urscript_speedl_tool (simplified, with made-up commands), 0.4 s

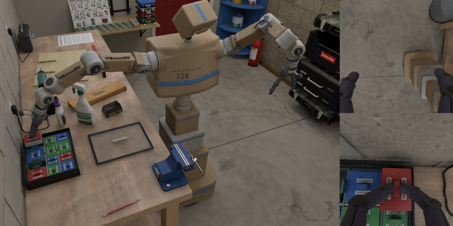R -669 983 1017, -43 88 -18, -39 0 92, 5, tips 0 -11 145, 0 11 146. L 612 818 1221, 0 100 0, -92 0 -39, 126, tips 0 75 146, 0 -74 147. Base. Camera 1965, 1 63 78, 100 -2 0

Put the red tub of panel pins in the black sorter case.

right: speedl(in_tool([-0.038, -0.001, 0.072, 0.00, 0.00, 0.00]), a=5)
right: rq_move(255)
right: set_thumb([0.000, 0.000, 0.000])
right: set_index([0.000, 0.000, 0.000])
left: speedl(in_tool([0.000, 0.000, 0.000, 0.00, 0.00, 0.00]), a=5)
left: rq_move(0)
left: set_thumb([0.000, 0.000, 0.000])
left: set_index([0.000, 0.000, 0.000])
set_base([0.000, 0.000, 0.000])
